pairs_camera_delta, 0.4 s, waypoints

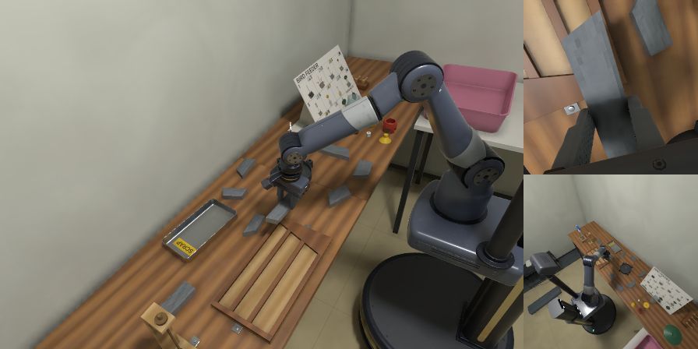R 79 86 1053, -2 70 72, -80 -44 41, 36. Base. Camera 866, -10 -76 -64

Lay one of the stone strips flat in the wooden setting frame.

position x=-33 y=+28 z=-26 rotation rx=-0.5 ry=-2.2 rz=-1.2 grip=-36 | base forward=+0 left=+0 turn_left=+0.0
